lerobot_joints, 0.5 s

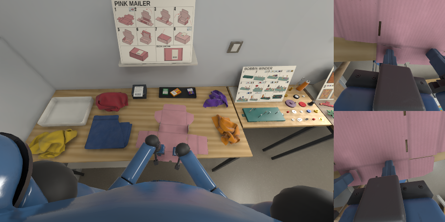R joints -34 -10 94 -6 -74 36, 358 -55 17, 20 1 -98, -1 -100 -1, 0. L joints -22 -10 95 7 -82 21, 343 78 20, 0 -14 -99, -1 -99 14, 0. Torso joints 804. Base. Camera 98 6 918, 55 5 -83, 9 -100 0
{"right_j1.pos": -34.0, "right_j2.pos": -10.3, "right_j3.pos": 94.4, "right_j4.pos": -6.2, "right_j5.pos": -74.4, "right_j6.pos": 35.8, "right_grip.pos": 0, "left_j1.pos": -22.1, "left_j2.pos": -10.2, "left_j3.pos": 95.2, "left_j4.pos": 7.3, "left_j5.pos": -82.1, "left_j6.pos": 20.7, "left_grip.pos": 0, "t1.pos": 804.5, "forward.pos": 0.0, "left.pos": 0.0, "turn_left.pos": 0.0}

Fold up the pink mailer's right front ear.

{"right_j1.pos": -17.2, "right_j2.pos": -12.8, "right_j3.pos": 100.8, "right_j4.pos": 2.7, "right_j5.pos": -86.5, "right_j6.pos": 17.4, "right_grip.pos": 1, "left_j1.pos": -21.9, "left_j2.pos": -9.8, "left_j3.pos": 93.8, "left_j4.pos": 7.5, "left_j5.pos": -81.1, "left_j6.pos": 20.4, "left_grip.pos": 0, "t1.pos": 803.9, "forward.pos": -0.2, "left.pos": -0.1, "turn_left.pos": 0.0}
